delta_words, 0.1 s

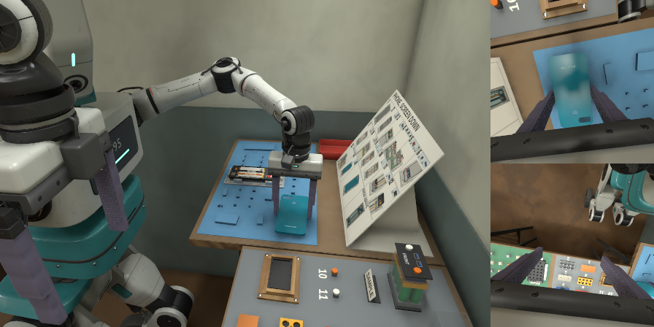R -192 283 282, 0 100 0, 14 0 99, 128. L 111 547 710, 0 100 0, -98 0 21, 77. Base. Camera 568, -2 49 87, 100 3 0

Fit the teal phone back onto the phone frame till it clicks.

L up 7 away 1 tipaway 0 close 3 B500500500
